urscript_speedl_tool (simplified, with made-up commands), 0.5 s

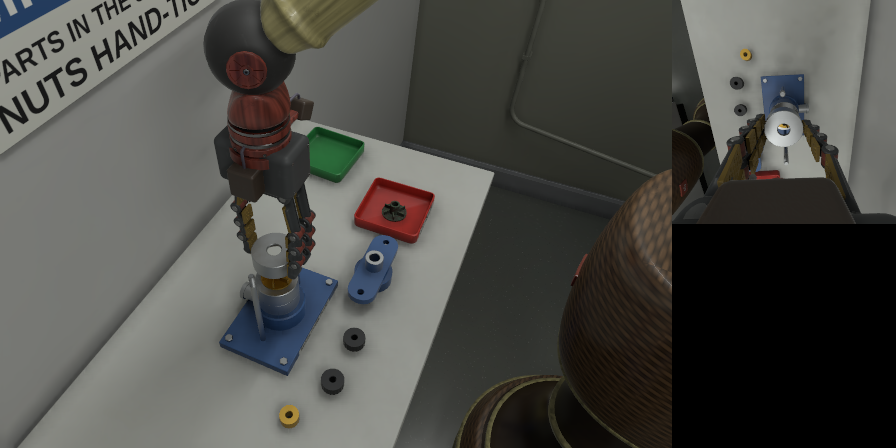R -78 514 436, -1 100 0, -91 -1 42, 58. Camera 670, 0 73 68, 100 0 0

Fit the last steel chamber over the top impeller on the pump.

speedl(in_tool([0.001, 0.001, 0.067, 0.00, 0.00, 0.00]), a=5)
rq_move(153)
